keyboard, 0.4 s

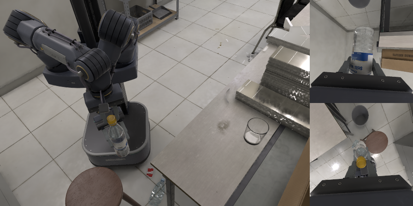R -185 577 458, -1 100 0, -94 -1 -35, 30. L -180 710 451, 43 37 -82, 89 0 46, 56. Camera 824, -5 75 66, 100 6 0

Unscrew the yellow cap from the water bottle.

R> r3 q22 x30 L> x4
